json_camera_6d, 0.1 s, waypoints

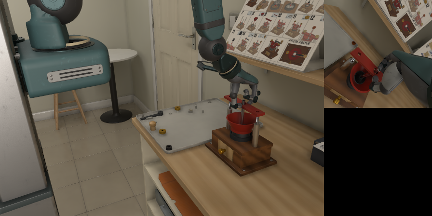R 262 -1 837, 14 94 32, 92 -24 32, 13, tips 18 27 107, 18 65 108, 6 45 63. Base. Camera 525, -4 -92 -40
{"arm": {"position": [0.262, -0.001, 0.837], "rotation": [-0.378, -0.245, 0.893, 0.916, -0.240, 0.322], "gripper": 0.013, "thumb": [0.018, 0.027, 0.107], "index": [0.018, 0.065, 0.108], "middle": [0.006, 0.045, 0.063]}, "base": [0.000, 0.000, 0.000]}

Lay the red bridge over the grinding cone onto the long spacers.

{"arm": {"position": [0.263, 0.003, 0.839], "rotation": [-0.378, -0.245, 0.893, 0.916, -0.240, 0.322], "gripper": 0.000, "thumb": [0.018, 0.035, 0.103], "index": [0.019, 0.056, 0.104], "middle": [0.006, 0.045, 0.063]}, "base": [0.000, 0.000, 0.000]}
